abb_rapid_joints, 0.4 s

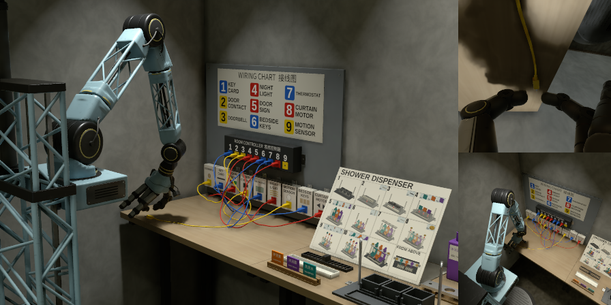R joints -16 42 -4 127 -111 -30 -56, 512 216 37, -11 41 -91, -99 -6 9, 23, tips 0 -24 158, 30 125 157, 0 22 160, -30 125 157. Torso joints 511. Base. Camera -885 -1632 700, 69 70 -18, 71 -70 0
MoveAbsJ [-15.8,42.1,-4.4,127.5,-110.6,-30.1,-56.4], vmax, fine, tool0;
g_MoveTo 22.7;
Set_thumb [0.0,-24.3,157.6];
Set_index [30.3,125.1,156.6];
Set_middle [0.0,21.8,159.6];
Set_ring [-30.3,124.7,157.0];
Set_torso [510.7];
Set_base [0.0,0.0,0.0];

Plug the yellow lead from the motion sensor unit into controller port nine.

MoveAbsJ [-17.0,43.8,-6.0,125.4,-117.0,-32.5,-57.6], vmax, fine, tool0;
g_MoveTo 22.5;
Set_thumb [0.0,-24.6,157.6];
Set_index [30.3,125.0,156.7];
Set_middle [0.0,22.3,159.7];
Set_ring [-30.3,124.7,157.1];
